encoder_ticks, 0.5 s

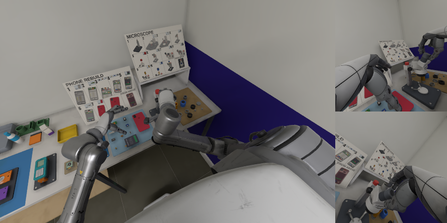R joints 12 28 -42 130 -40 -97 62, 537 -250 267, 48 -29 -83, 75 -35 56, 39, tips 14 23 134, 26 77 136, 7 78 135, -11 44 66. L joints 11 14 -33 122 25 -47 25, 552 -31 222, 19 -66 -73, -80 33 -50, 104, tips 9 10 133, 25 -112 135, 7 -113 135, -11 -113 131. Torso joints 887. Base. Head -29 50. Camera 121 -38 741, 56 -31 -77, -49 -87 0
2185,2362,1572,3531,1588,949,2751,39,14,23,134,26,77,136,7,78,135,-11,44,66,2169,2213,1669,3435,2328,1514,2333,104,9,10,133,25,-112,135,7,-113,135,-11,-113,131,887,0,0,2048,1717,2617

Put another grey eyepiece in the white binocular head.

2194,2358,1579,3569,1592,916,2718,41,14,22,134,26,80,136,7,79,135,-11,43,71,2169,2213,1669,3434,2328,1514,2333,104,9,10,133,25,-112,135,7,-113,135,-11,-113,131,887,0,0,2048,1719,2617
